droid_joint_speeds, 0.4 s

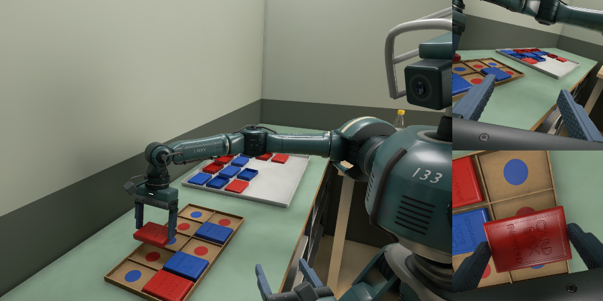R joints 88 27 -85 49 -88 82 -33, 645 -220 82, 12 17 -98, 82 -58 0, 98. L joints 97 55 -127 115 32 40 40, 382 46 142, 0 -100 0, -100 0 0, 80. Torso joints 367. Base. Camera 566 461 549, -16 -93 -34, -98 17 0

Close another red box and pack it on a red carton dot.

[-0.15, -0.20, -0.03, -0.27, -0.04, -0.17, -0.09, 0.21, 0.00, 0.00, 0.00, 0.00, 0.00, 0.00, 0.00, 0.28, 0.000, 0.000, 0.000, 0.000]
